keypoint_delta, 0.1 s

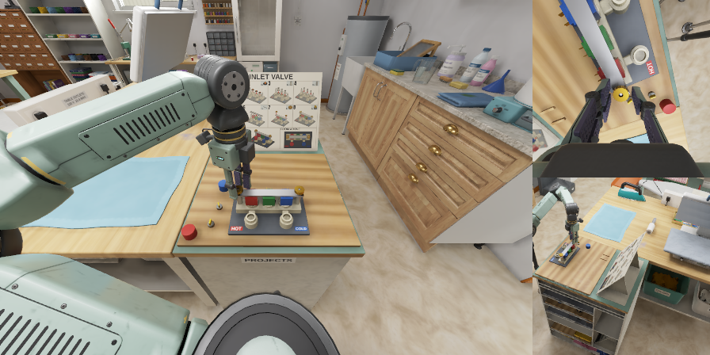R -72 328 317, 0 100 0, -42 0 -91, 34. Base. Head 0 43. Camera 435, 0 68 73, 100 0 0

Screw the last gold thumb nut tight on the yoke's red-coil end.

R500500500475500505525500495 B500500500 E500500
